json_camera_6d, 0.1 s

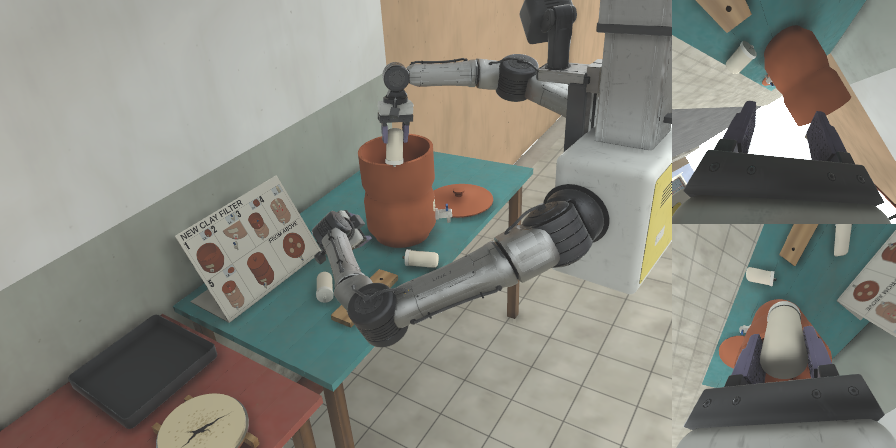R 171 -251 1671, 3 92 40, -100 5 -5, 47. L 57 17 1585, 39 1 92, -55 -80 24, 64. Base. Camera 1086, -14 -85 -51
{"right": {"position": [0.171, -0.251, 1.671], "rotation": [0.067, 0.396, -0.916, -0.997, 0.051, -0.050], "gripper": 0.047}, "left": {"position": [0.057, 0.017, 1.585], "rotation": [-0.737, 0.600, 0.311, -0.550, -0.800, 0.240], "gripper": 0.064}, "base": [0.000, 0.000, 0.000]}

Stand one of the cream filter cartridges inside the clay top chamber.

{"right": {"position": [0.191, -0.277, 1.720], "rotation": [0.397, 0.395, -0.828, -0.912, 0.268, -0.310], "gripper": 0.043}, "left": {"position": [0.038, 0.046, 1.603], "rotation": [-0.936, 0.207, 0.284, -0.158, -0.969, 0.188], "gripper": 0.064}, "base": [0.000, 0.000, 0.000]}
